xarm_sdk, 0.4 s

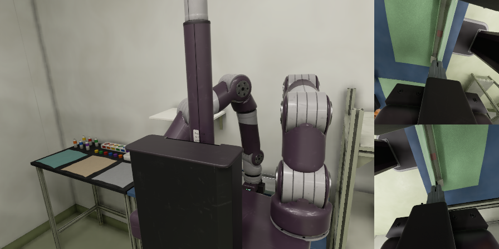R 335 -138 883, 0 0 -100, 100 -2 0, 2. L 337 5 882, -1 0 -100, -100 0 1, 2. Base. Camera -503 -240 1480, 82 51 -27, 51 -86 -6
right.set_servo_cartesian([335.4, -138.2, 882.8, -179.9, 0.1, 89.1])
right.set_gripper_position(19)
left.set_servo_cartesian([336.8, 5.0, 882.3, 179.7, 0.0, -89.9])
left.set_gripper_position(19)
base.move(0.0, 0.0, 0.0)

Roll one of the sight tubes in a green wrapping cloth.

right.set_servo_cartesian([359.5, -138.1, 875.7, -180.2, 0.1, 89.1])
right.set_gripper_position(0)
left.set_servo_cartesian([359.7, 4.8, 875.1, 179.9, 0.0, -89.9])
left.set_gripper_position(0)
base.move(0.0, -0.1, 0.0)
